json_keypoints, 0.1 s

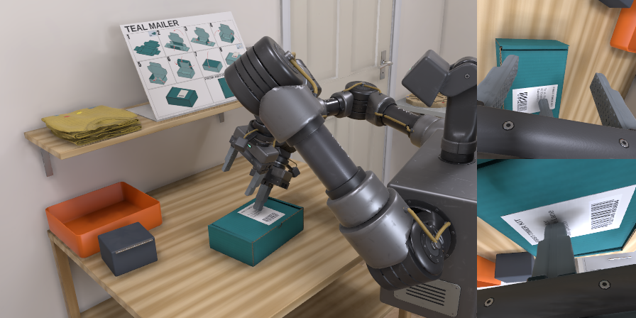R 557 -33 89, 11 57 -82, -99 14 -4, 0. L 507 122 247, 46 9 -88, 88 -21 44, 80. Camera -114 964 714, 55 -75 -37, -82 -57 -6
{"right": {"points": [543.3, -101.0, 186.6, 567.0, -34.5, 89.1, 547.2, -31.8, 88.2]}, "left": {"points": [452.1, 111.8, 353.3, 550.9, 112.1, 269.0, 463.7, 132.8, 225.7]}}

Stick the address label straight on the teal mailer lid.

{"right": {"points": [542.3, -101.4, 179.9, 565.9, -34.7, 82.4, 545.9, -31.9, 81.5]}, "left": {"points": [513.1, 132.2, 392.7, 594.9, 149.6, 293.3, 502.4, 179.7, 272.3]}}
